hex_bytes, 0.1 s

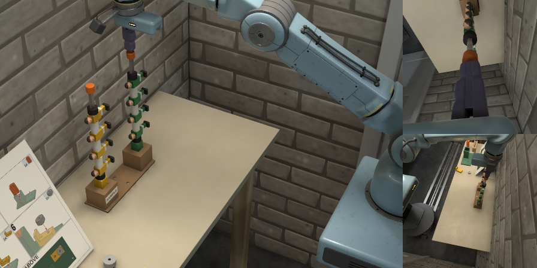R -156 785 1318, -1 100 0, -88 0 48, 0. Camera 1150, 1 62 78, 100 -1 0

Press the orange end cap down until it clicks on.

800800819800800800FE8
